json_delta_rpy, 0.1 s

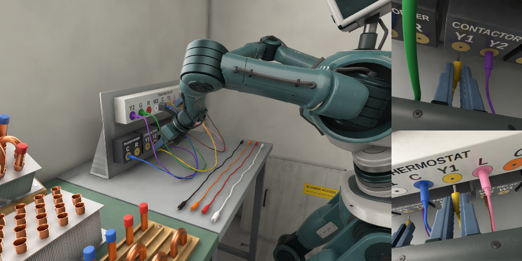R 608 -21 1064, 70 0 -72, 0 -100 0, 10. L 606 128 934, 70 0 -71, -1 -100 -1, 11. Base. Camera 118 815 1253, 42 -86 -30, -89 -45 2

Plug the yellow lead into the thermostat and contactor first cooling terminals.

{"right": {"position": {"x": 1.1, "y": -0.1, "z": -0.1}, "grip": 0.00}, "left": {"position": {"x": 1.1, "y": -0.2, "z": 0.6}, "grip": 0.00}}
